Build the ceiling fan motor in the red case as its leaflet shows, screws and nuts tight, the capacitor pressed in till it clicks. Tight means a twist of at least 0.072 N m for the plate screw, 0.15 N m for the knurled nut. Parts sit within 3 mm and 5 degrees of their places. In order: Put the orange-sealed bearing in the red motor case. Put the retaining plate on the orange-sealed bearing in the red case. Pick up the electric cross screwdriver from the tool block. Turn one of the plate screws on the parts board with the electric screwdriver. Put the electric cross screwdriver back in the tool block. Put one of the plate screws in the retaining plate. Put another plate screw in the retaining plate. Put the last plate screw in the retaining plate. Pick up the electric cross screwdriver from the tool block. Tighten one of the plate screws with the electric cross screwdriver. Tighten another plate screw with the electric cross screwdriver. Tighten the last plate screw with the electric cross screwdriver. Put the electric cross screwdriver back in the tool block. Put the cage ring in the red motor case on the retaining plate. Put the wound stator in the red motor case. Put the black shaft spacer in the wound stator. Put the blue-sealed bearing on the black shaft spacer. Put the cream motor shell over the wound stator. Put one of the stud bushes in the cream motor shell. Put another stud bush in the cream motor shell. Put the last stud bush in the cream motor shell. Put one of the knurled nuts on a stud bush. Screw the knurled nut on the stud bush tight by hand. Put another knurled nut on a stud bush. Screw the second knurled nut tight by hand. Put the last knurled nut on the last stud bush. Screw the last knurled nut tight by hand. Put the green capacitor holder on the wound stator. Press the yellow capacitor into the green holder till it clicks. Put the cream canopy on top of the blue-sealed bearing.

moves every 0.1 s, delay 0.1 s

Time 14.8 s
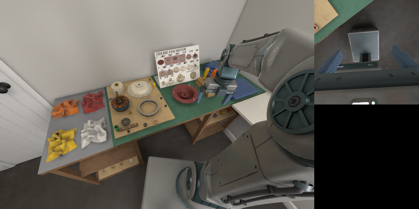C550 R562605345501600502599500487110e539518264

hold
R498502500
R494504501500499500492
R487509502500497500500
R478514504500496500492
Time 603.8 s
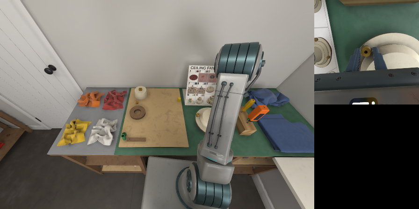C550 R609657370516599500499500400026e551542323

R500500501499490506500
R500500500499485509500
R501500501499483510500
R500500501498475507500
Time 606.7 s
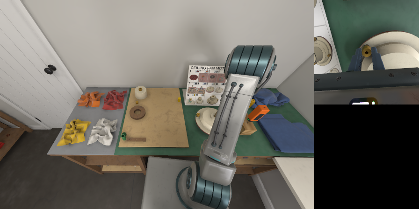C550 R609657370502600500496500400020e559543323

R500500500500499500514
R500500500500499500505
hold
R500499500
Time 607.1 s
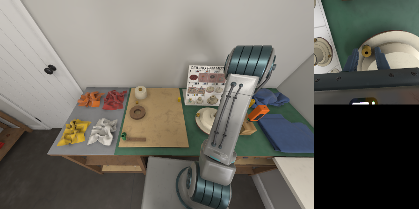C550 R609657370502600500496500400029e559543323

R500499500500497500500
R500500500500480500500
R500501500500463500500
R501500500500454500500
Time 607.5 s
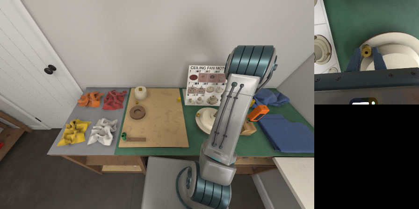C550 R609657370502600500508500400025e560543322

R500500500500452500500
R500500500500452500500
R500500499500453500500
R500500500500453500500
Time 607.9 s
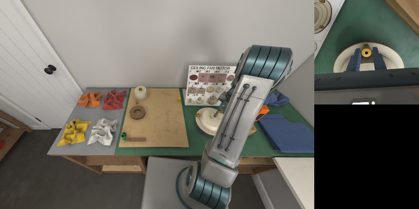C550 R608657371502600501570500428025e566542318

R500500501500456500500
R500500501500472500500
hold
hold
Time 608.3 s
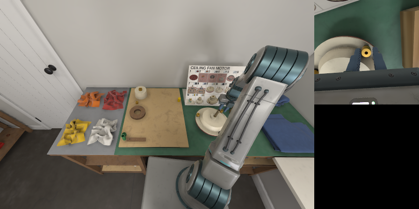C550 R607658371501600502598500479025e570541315

R500500500500500500475
hold
hold
hold
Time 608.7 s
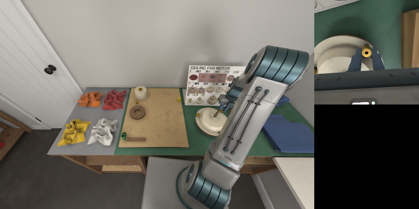C550 R607657371501600502598500480020e570541315

R500500500500503500500
R500500500500519500500
R500500500500537500500
R500500500500546500500
R500500500500547500500
